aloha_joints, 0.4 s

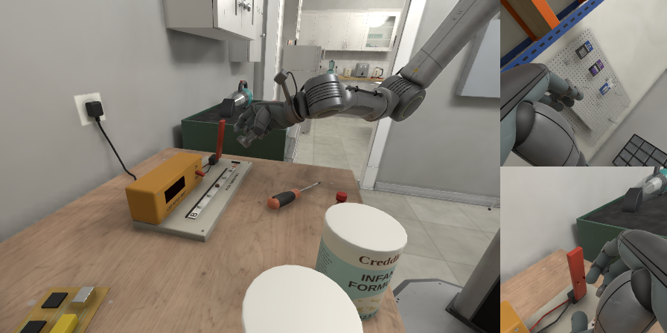R joints 13 21 87 -37 -80 127, 642 -589 123, 64 -33 -69, -35 -93 12, 24, tips 20 26 128, 20 85 130, 8 51 88, -12 48 78, -25 47 70. L joints -2 14 91 12 24 78, 635 336 257, 79 -59 17, -48 -77 -42, 114, tips 18 13 147, 25 -124 148, 5 -124 149, -15 -125 145, -33 -123 122. Torso joints 917. Camera 943 -73 315, -51 -75 -42, -83 55 3
[-0.033, 0.248, 1.589, 0.213, 0.418, 1.353, 1.00, 0.018, 0.013, 0.147, 0.025, -0.124, 0.148, 0.005, -0.124, 0.149, -0.015, -0.125, 0.145, -0.033, -0.123, 0.122, 0.222, 0.363, 1.520, -0.648, -1.389, 2.224, 0.21, 0.020, 0.026, 0.128, 0.020, 0.085, 0.130, 0.008, 0.051, 0.088, -0.012, 0.048, 0.078, -0.025, 0.047, 0.070, 0.917]

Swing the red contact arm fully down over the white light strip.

[-0.033, 0.248, 1.589, 0.212, 0.418, 1.354, 1.00, 0.018, 0.013, 0.147, 0.025, -0.124, 0.148, 0.005, -0.124, 0.149, -0.015, -0.125, 0.145, -0.033, -0.123, 0.122, 0.331, 0.382, 1.388, -0.684, -1.612, 2.506, 0.21, 0.020, 0.026, 0.129, 0.020, 0.084, 0.130, 0.008, 0.052, 0.088, -0.012, 0.048, 0.079, -0.025, 0.047, 0.071, 0.917]
